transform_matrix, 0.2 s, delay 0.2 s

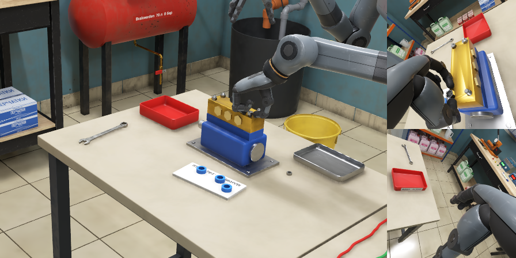R 479 -174 263, 0 0 -100, 100 0 0, 96, tips 17 -13 122, 29 106 123, 6 107 125, -18 107 121. L 501 280 139, -1 0 -100, -93 37 1, 8, tips 17 -29 107, 25 -64 109, 6 -43 74, -13 -40 67. Base. Camera 634 1745 787, 0 -90 -43, -100 -3 5
right matrix: 0.000 1.000 0.000 0.479 1.000 0.000 0.000 -0.174 0.000 0.000 -1.000 0.263; gripper: 0.096; thumb: 0.017 -0.013 0.122; index: 0.029 0.106 0.123; middle: 0.006 0.107 0.125; ring: -0.018 0.107 0.121
left matrix: -0.374 -0.927 -0.010 0.501 -0.927 0.374 0.003 0.280 0.001 0.010 -1.000 0.139; gripper: 0.008; thumb: 0.017 -0.029 0.107; index: 0.025 -0.064 0.109; middle: 0.006 -0.043 0.074; ring: -0.013 -0.040 0.067
base: 0.000 0.000 0.000

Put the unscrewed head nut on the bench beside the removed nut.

right matrix: 0.000 1.000 -0.001 0.480 1.000 0.000 0.000 -0.175 0.000 -0.001 -1.000 0.263
left matrix: -0.652 -0.758 0.000 0.503 -0.758 0.652 -0.002 0.279 0.001 -0.001 -1.000 0.140; gripper: 0.001; thumb: 0.017 -0.033 0.107; index: 0.024 -0.059 0.109
